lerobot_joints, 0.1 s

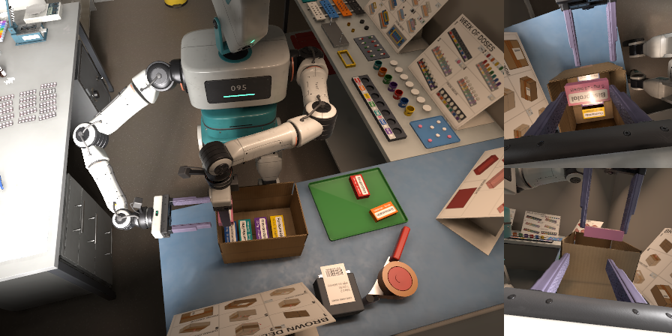R joints 43 60 -65 86 -13 65 -109, 444 -139 162, 2 100 0, 100 -2 -1, 76. L joints 102 -5 -86 64 -81 98 -21, 472 -74 236, 0 0 -100, -100 1 0, 87. Torso joints 377. Base. Camera 886 -30 1086, -54 5 -84, 11 99 -1
{"right_j1.pos": 43.5, "right_j2.pos": 59.6, "right_j3.pos": -65.3, "right_j4.pos": 86.2, "right_j5.pos": -13.3, "right_j6.pos": 65.3, "right_j7.pos": -109.2, "right_grip.pos": 59, "left_j1.pos": 102.2, "left_j2.pos": -4.5, "left_j3.pos": -85.5, "left_j4.pos": 64.1, "left_j5.pos": -80.6, "left_j6.pos": 98.3, "left_j7.pos": -20.9, "left_grip.pos": 68, "t1.pos": 377.4, "forward.pos": 0.0, "left.pos": 0.0, "turn_left.pos": 0.0}

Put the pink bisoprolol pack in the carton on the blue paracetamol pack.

{"right_j1.pos": 43.5, "right_j2.pos": 59.5, "right_j3.pos": -65.4, "right_j4.pos": 86.1, "right_j5.pos": -13.3, "right_j6.pos": 65.4, "right_j7.pos": -109.2, "right_grip.pos": 59, "left_j1.pos": 101.0, "left_j2.pos": -4.2, "left_j3.pos": -86.2, "left_j4.pos": 65.0, "left_j5.pos": -81.3, "left_j6.pos": 97.2, "left_j7.pos": -20.7, "left_grip.pos": 66, "t1.pos": 377.3, "forward.pos": 0.0, "left.pos": 0.0, "turn_left.pos": 0.0}
